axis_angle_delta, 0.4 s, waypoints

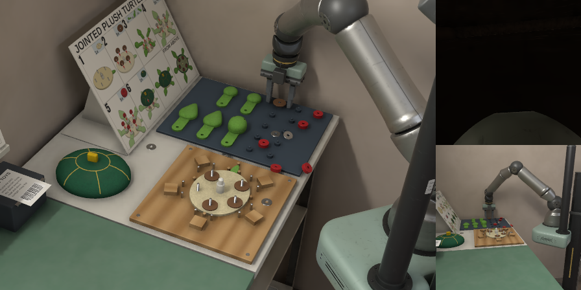R 604 63 15, 0 0 -100, -71 -70 0, 48. Base. Camera -821 904 1104, 72 -34 -61, -38 -92 6

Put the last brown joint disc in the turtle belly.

position: 0.0 0.0 0.0; gripper: 0.0
base: 0.0 0.0 0.0
